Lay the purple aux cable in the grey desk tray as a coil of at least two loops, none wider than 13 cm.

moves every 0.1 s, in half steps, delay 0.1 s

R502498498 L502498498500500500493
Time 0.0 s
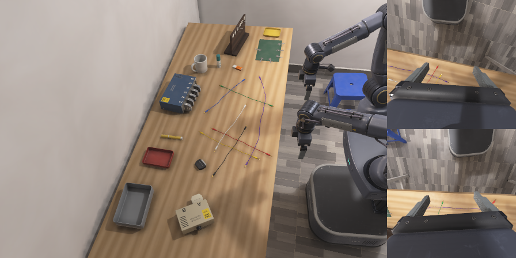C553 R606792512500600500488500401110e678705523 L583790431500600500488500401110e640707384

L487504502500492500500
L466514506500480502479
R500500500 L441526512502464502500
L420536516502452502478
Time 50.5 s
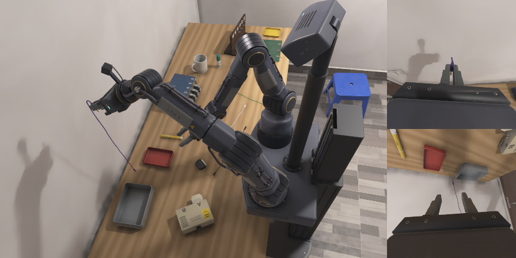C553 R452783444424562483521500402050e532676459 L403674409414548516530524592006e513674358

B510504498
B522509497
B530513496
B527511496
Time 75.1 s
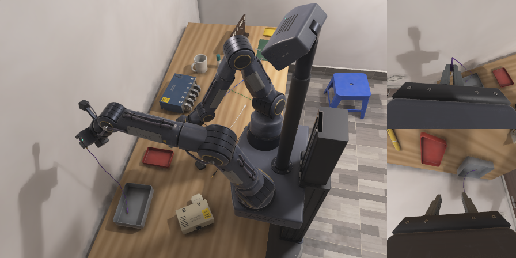C553 R441783444423562484520500402050e521676458 L383707397430570513552539576006e498674365

hold
hold
hold
hold
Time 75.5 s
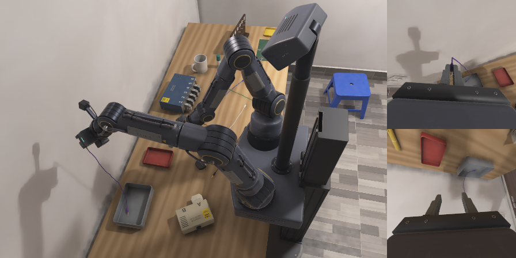C553 R441783444423562484520500402050e521676458 L383707397430570513552539576006e498674365

L502508500484516501500
L500518498467534500500
L498526498455546500500
L497530495449552499500
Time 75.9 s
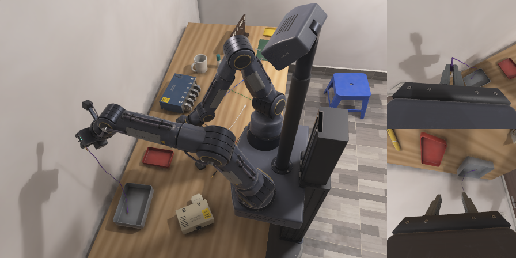C553 R441783444423562484520500402050e521676458 L382710397432572513563549560006e497675365

L497530495448556497500
L497526493450558493500
L500522488451560491500
L501520484453560491500
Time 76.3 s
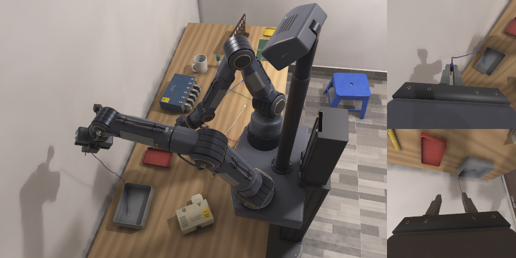C553 R441783444423562484520500402050e521676458 L381716396439579512579560508006e492677365

L504514480454560494500
L504510476458560494500
L505506470460560495500
L508504469463560493500
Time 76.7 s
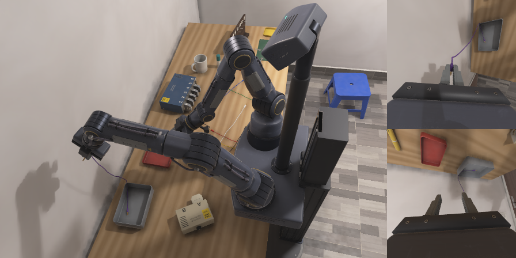C553 R441783444423562484520500402050e521676458 L381719391448585510574550455006e487679364

L510502467465560494500
L510504465464560496500
L510508465466560496500
L512510466468562496500
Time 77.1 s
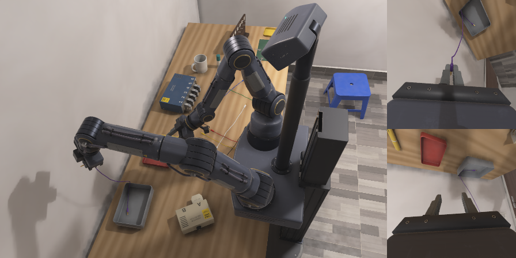C553 R441783444423562484520500402050e521676458 L383721383456590508542528414006e484681360

L514516468470562497500
L514520470470562499500
L509524473472562499500
L504524478473562501500
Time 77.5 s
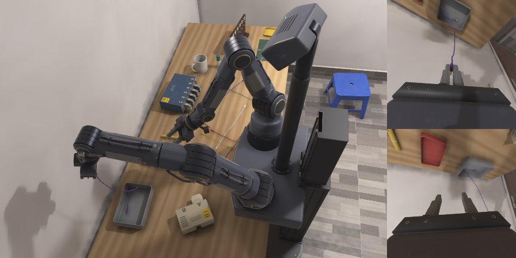C553 R441782444423562484520500402050e521676458 L385725376461592507499508400006e484682356

L499528484473564503500
L492526488473564505500
L482524497472564507500
L473524503472566509500
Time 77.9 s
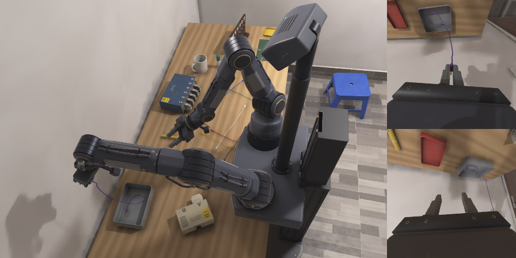C553 R441782444423562484520500402050e521676458 L383731373462592507460490409006e483683354

L463524512472568509500
L460524517472568511500
L461524523472566511500
L462522528472564511500
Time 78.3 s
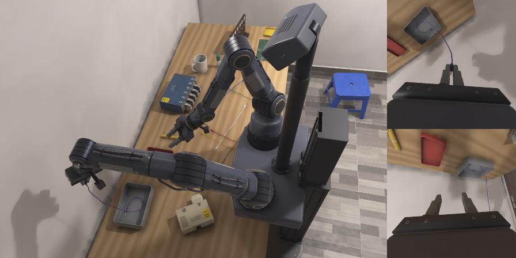C553 R441783444423562484520500402050e521676458 L374737377459591508420468449006e474689355

L469522535474558507500
L478526541477552506500
L491528547479544504500
L506528548483536505500
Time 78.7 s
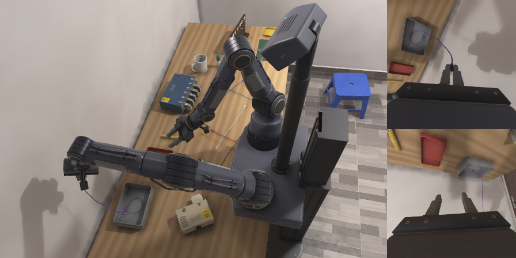C553 R440783444423562484520500402050e521676458 L369742383458590508410460484006e469693357

L519530552486532501500
L529530552486530499500
L537530554486530497500
L545530553485534495500
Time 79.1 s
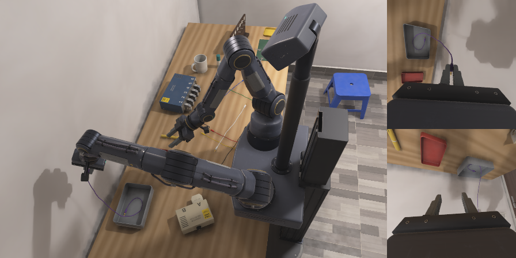C553 R441783444423562484520500402050e521676458 L374750396460591508410459514006e469692361

L550528548483538493500
L555526545481544492500
L558524537479554492500
L559524533476564489500
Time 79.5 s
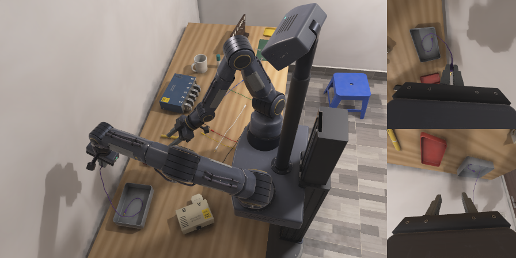C553 R441783444423562484520500402050e521676458 L384756405467594507418468548006e471690362

L558522525476568487500
L557522521476572487500
L554522516480574486500
L550522513482570485500
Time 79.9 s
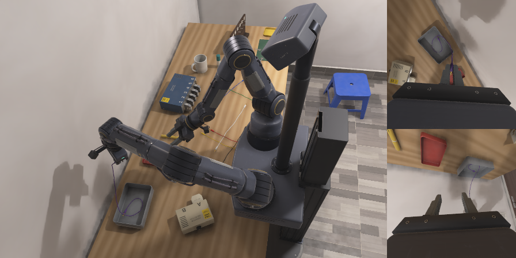C553 R441783444423562484520500402050e521676458 L396761409478598504452486587006e471691361

L543526510484566485500
L537526509488562486500
L533530508490560486500
L529530507492558488500
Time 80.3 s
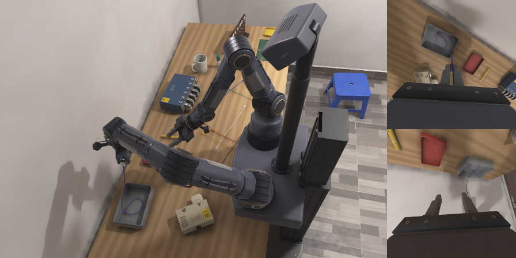C553 R441783444423562484520500402050e521676458 L404767411491600502496497600006e468693360

L523532506494556491500
L521534506496554491500
L517530505497544493500
L513524504499536496500
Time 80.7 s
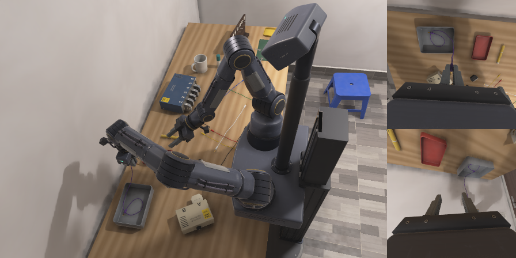C553 R441783444423562484520500402050e521676458 L408773412497600501531500595006e466696360

L508512503498520498500
hold
L502498500500500500500
hold
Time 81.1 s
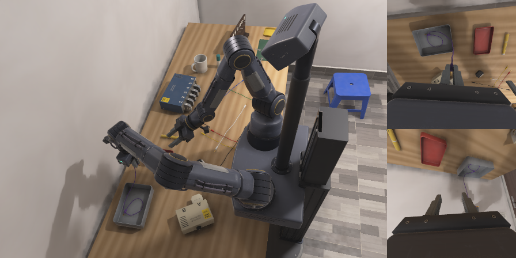C553 R441783444423562484520500402050e521676458 L408776413499600500542500591006e464698360

hold
R496498491483500495477
R487494479463500489500
R478490474446500484500e469516612
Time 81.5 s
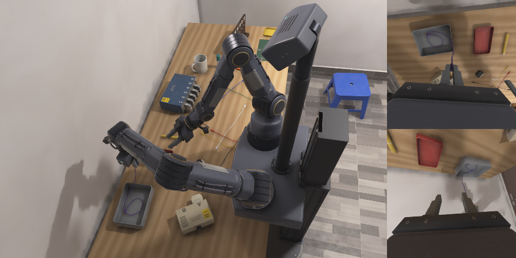C553 R440782443425563479520491402050e520676461 L409776413499600500542500591006e464698360

R474484467432500482500e464528621
R470480462427500478500e460542619
R471480460425500478500e456556616
R471478460421498477500e449572611
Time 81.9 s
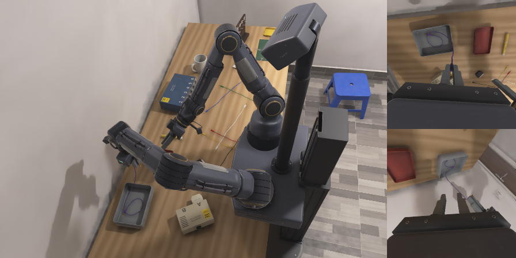C553 R434780435433556451514445418027e513681484 L408776413499600500542500591006e464698360

R468476462417498477500e446580594
R466474461413500474500
R466474461415500474500
R465480457432498482500
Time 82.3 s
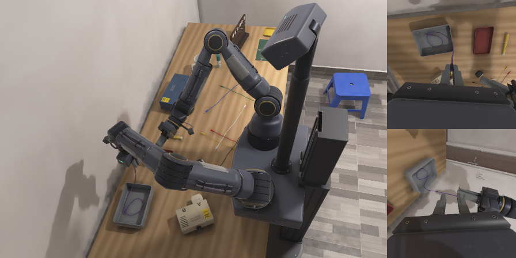C553 R426775427441529425500407464027e503697503 L408776413499600500542500591006e464698360

R461494448467498492500
R462506442
R465508445
R473506457500502502500
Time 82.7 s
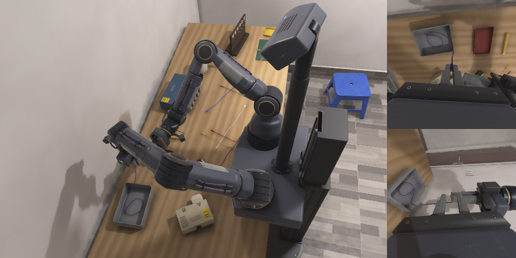C553 R417775415443515419494401486027e490711502 L408776413499600500542500591006e464698360

R479504468
R486504479
R493502484
R496500491500500500473
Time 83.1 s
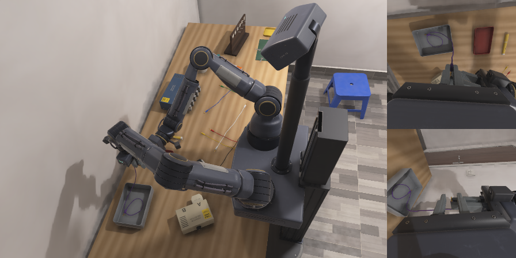C553 R413776410442514420495401486027e487713499 L408776413499600500542500591006e464698360

hold
hold
hold
hold
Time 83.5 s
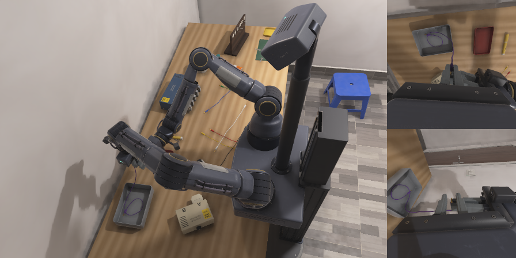C553 R413776409442514419495401486015e486714498 L408776413499600500542500591006e464698360

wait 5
L502498500500500500515
hold
hold
hold
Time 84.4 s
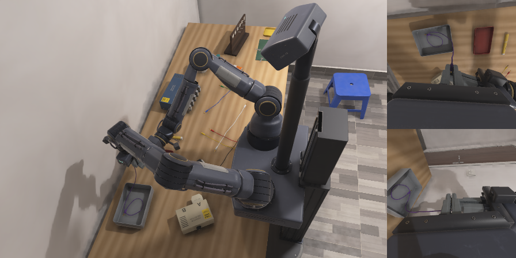C553 R413776409442514419495401486002e486714498 L408776413499600500542500591019e464698360

hold
hold
L502490500500498500500
L500474502500494500500
L500460502500474500500
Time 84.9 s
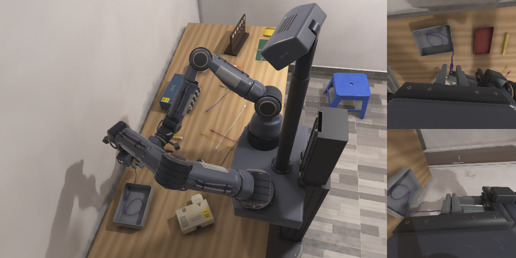C553 R413776409442514419495401486002e486714498 L408774413499600500541500591021e464697360

L500454502500444500500
L502460500502418500500
L502472500502398500500
L502486500500388500500
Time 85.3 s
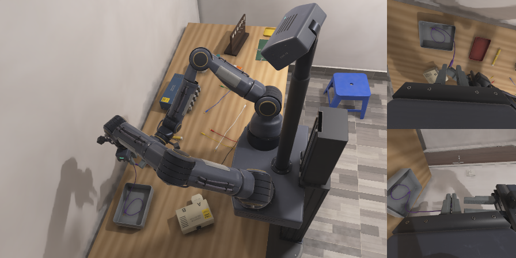C553 R413776409442514419495401486002e486714498 L408766413499600501497499600021e468693362

L502494500500388500500
L502498500500386500500
L502498498502386500500
L502498500502386500500
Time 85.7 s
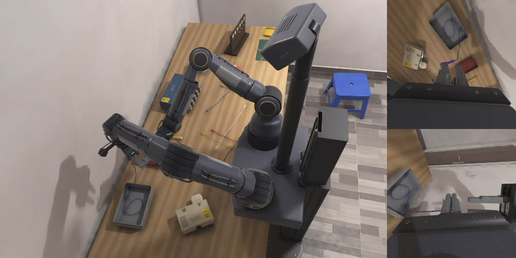C553 R413776409442514419495401486002e486714498 L408765413499600500424499565021e470691366

L504498501502388500500
L504500501500386500500
L502500498500386498500
L502498500502388498500
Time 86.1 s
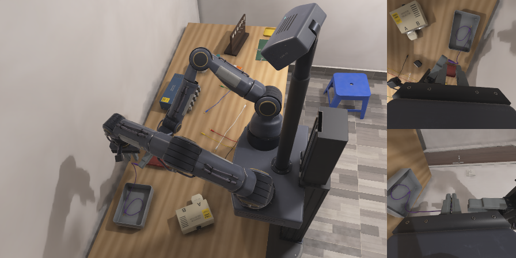C553 R413776409442514419495401486002e486714498 L408765413499600500401499488021e472689371

L502498500502386500500
L502498500500386500500
L502498498500386500500
L502498500502386500500
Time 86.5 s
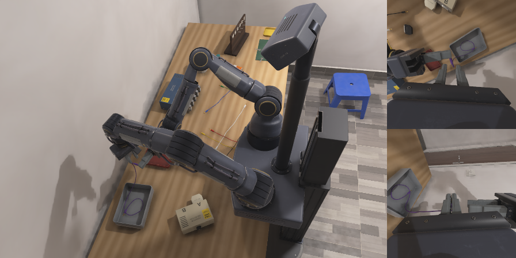C553 R413776409442514419495401486002e486714498 L408765413499600500434500425021e474688374

L504498501502388500500
L504500499502388500500
L502500498502384500500
L502498500502386500500
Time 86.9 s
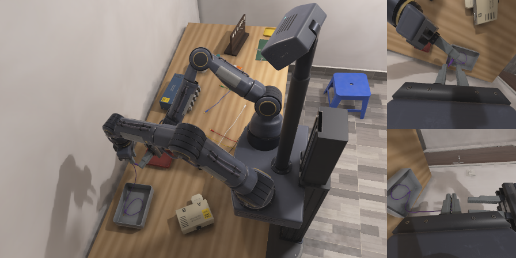C553 R413776409442514419495401486002e486714498 L408765413499600501521501402021e477686379

L502498500500386500500
L502498500500388498500
L502498500502386500500
L502498498502388500500
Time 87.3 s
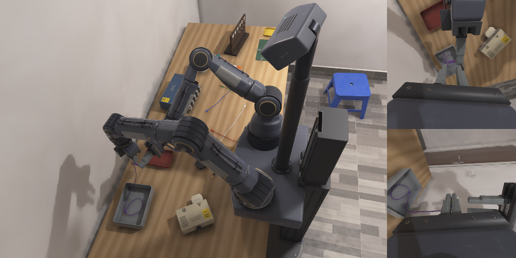C553 R413776409442514419495401486002e486714498 L408765413499600500587501450021e479686385

L504498499502388500500
L502504500500388500500
L502512500500386500500
L502522498502398500503
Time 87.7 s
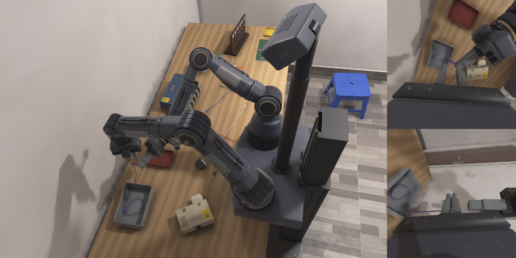C553 R413776409442514419495401486002e486714498 L408765413499600500598501520021e481686389

L502536498502420500500
L502542498500448500500
L504536499500474500500
L504522499
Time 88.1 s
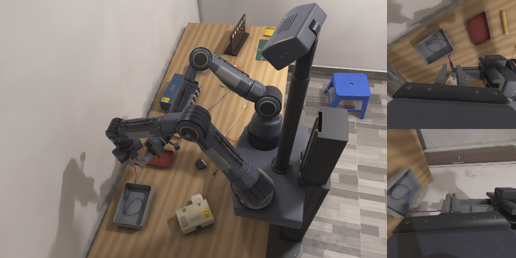C553 R413776409442514419495401486002e486714498 L408774413499600500568500573024e480688395

L502510498500498502500
L502502500500500500475
hold
hold
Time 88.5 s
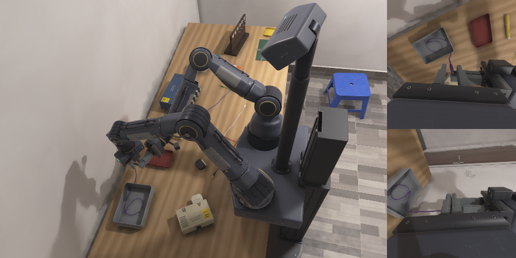C553 R413776409442514419495401486002e486714498 L408776413499600500566500575023e480688396

hold
hold
hold
hold
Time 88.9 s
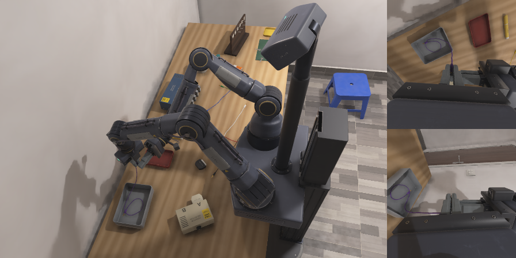C553 R412776409442514420495401486002e486714498 L409776414499600501566500575007e480688396

hold
R506498501500500500518
hold
hold
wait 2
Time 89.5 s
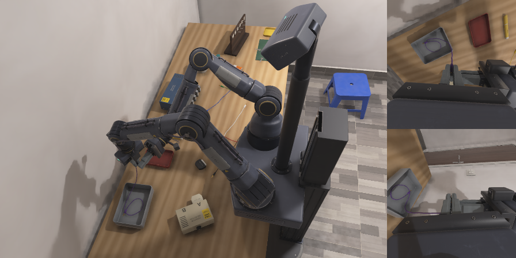C553 R413776409442514420494401486015e486713498 L408776413499600501566500575007e480688396

hold
R507498505
R513496517
R523492533
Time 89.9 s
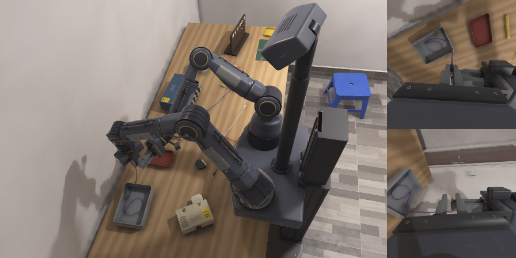C553 R413775410442514420495401486020e486713498 L408776413499600500567500575006e480688396

R534490547
R546488559 L503502492498512500500
R551486568 L504510480498532500500
R549494564515498505500 L502520466498552500500
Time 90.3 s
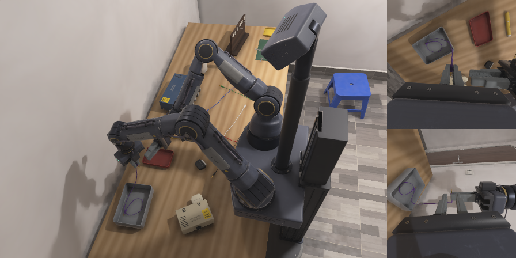C553 R422773423442514420495401486020e495708507 L408777412499600499574501567006e480688394

R541508542543498512500 L502524458500568500500
R534518526563500520500e545430466 L500528453500578500500
R529520521569500521500 L498528453500580500500
R528518525569500521500 L494524456500580500500
